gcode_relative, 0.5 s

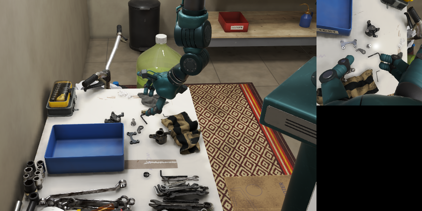R 572 150 132, 61 18 -78, 67 -63 38, 56, tips 0 -45 142, 35 103 129, 12 29 131, -12 29 131, -35 103 129. Camera -142 942 824, 54 -64 -55, -76 -65 2

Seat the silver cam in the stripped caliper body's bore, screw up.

G91 G1 X4.1 Y-0.3 Z-5.2 A-0.3 B-0.2 C0.3 S30.4
M100 (thumb) 0.0 14.3 -9.1
M100 (middle) 0.0 -3.6 -1.1
M100 (ring) 0.0 -3.6 -1.1
